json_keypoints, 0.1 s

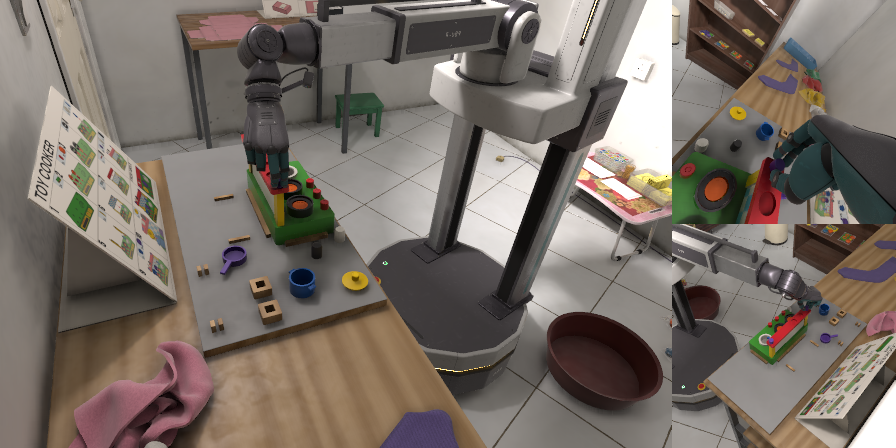R 719 68 1013, 0 0 -100, 43 90 0, 12, tips 16 35 122, 25 62 123, 8 60 122, -7 29 64, -17 31 57. Base. Camera 1080 712 1473, -49 -62 -61, -81 59 4
{"arm": {"points": [718.6, 68.0, 1133.3, 712.0, 53.6, 1013.3, 725.8, 82.1, 1013.3], "thumb": [15.9, 34.5, 121.7], "index": [25.5, 61.8, 122.6], "middle": [7.7, 60.4, 122.3], "ring": [-7.4, 29.2, 64.3], "little": [-17.1, 30.9, 56.7]}, "base": [0.0, 0.0, 0.000]}

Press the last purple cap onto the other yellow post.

{"arm": {"points": [718.7, 68.0, 1133.2, 711.9, 53.2, 1013.2, 726.1, 82.6, 1013.2], "thumb": [15.9, 34.3, 121.6], "index": [25.5, 63.1, 122.6], "middle": [8.3, 61.3, 122.2], "ring": [-8.0, 29.4, 63.9], "little": [-16.6, 30.9, 57.3]}}
